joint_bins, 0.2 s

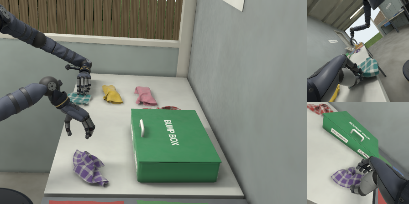R joints 28 46 -33 112 34 -76 35, 541 -251 128, 0 0 -100, 100 8 0, 53, tips 15 13 124, 21 81 125, 4 81 125, -13 81 121, -27 83 109. L joints 31 57 -51 48 146 -91 -122, 434 390 32, 5 -57 -82, -7 82 -57, 0, tips 15 -35 125, 25 -47 125, 4 -51 126, -13 -48 122, -27 -49 109. Torso joints 747. Base. Camera 773 -1542 832, 3 92 -39, 100 0 8

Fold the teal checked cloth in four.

128 128 128 128 128 128 128 140 128 128 128 128 128 128 128 128 128 128 128 128 128 128 128 131 117 133 103 124 111 122 0 128 128 128 128 128 128 128 128 128 128 128 128 128 128 128 128 128 128 128
